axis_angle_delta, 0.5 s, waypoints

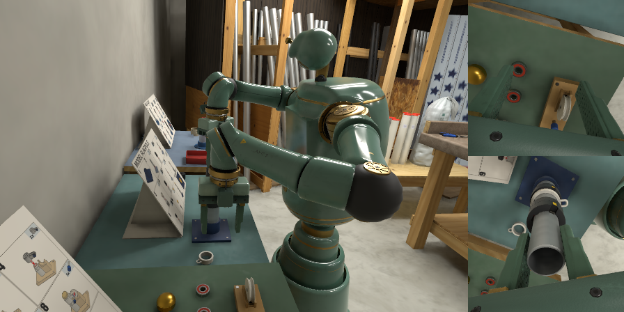R 421 89 283, 0 0 -100, -73 -68 0, 31. L 401 356 198, 0 2 -100, -100 -9 0, 68. Base. Camera 433 919 575, -8 -94 -33, -100 6 7

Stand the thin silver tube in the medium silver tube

right position: 0.1 -0.1 -0.4; rotation: -0.98 -0.16 -0.08 0.3; gripper: 5.2
left position: 0.0 0.0 0.0
base: 0.0 0.0 0.0
